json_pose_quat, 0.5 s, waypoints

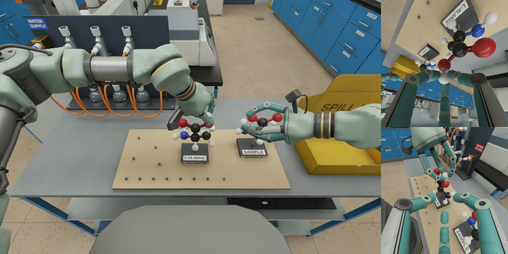R 442 -168 1022, 43 78 -45, 70 -61 -38, 41, tips 0 -28 146, 25 14 147, -24 14 146. L 503 -51 998, 30 -42 -86, 26 90 -35, 16, tips 0 15 144, 13 -10 144, -15 -8 146. Base. Head 0 48. Camera 101 0 1392, 67 0 -75, 0 -100 0
{"right": {"position": [0.442, -0.168, 1.022], "rotation": [0.358, -0.811, -0.262, -0.381], "gripper": 0.041, "thumb": [0.000, -0.028, 0.146], "index": [0.025, 0.014, 0.147], "middle": [-0.024, 0.014, 0.146]}, "left": {"position": [0.503, -0.051, 0.998], "rotation": [0.177, 0.097, 0.958, -0.203], "gripper": 0.016, "thumb": [0.000, 0.015, 0.144], "index": [0.013, -0.010, 0.144], "middle": [-0.015, -0.008, 0.146]}, "base": [0.000, 0.000, 0.000], "head": [0.002, 0.839]}

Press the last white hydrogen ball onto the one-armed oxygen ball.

{"right": {"position": [0.443, -0.169, 1.021], "thumb": [0.000, -0.028, 0.147]}, "left": {"rotation": [0.173, 0.097, 0.959, -0.203], "gripper": 0.018, "thumb": [0.000, -0.008, 0.130], "index": [-0.018, 0.010, 0.120], "middle": [0.020, 0.012, 0.118]}}
